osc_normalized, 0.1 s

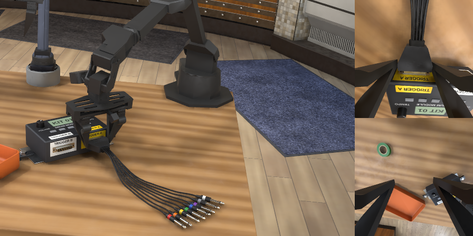R 293 -42 1037, -3 -6 -100, -3 100 -6, 66. L 461 173 838, -11 -6 -99, 52 -85 0, 56. Camera 1562 187 1398, -90 14 -41, 11 99 9

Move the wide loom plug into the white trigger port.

[0.000, 0.000, 0.000, 0.000, 0.000, 0.000, -1.00, 0.000, 0.000, 0.000, -0.002, -0.003, 0.000, -0.28]
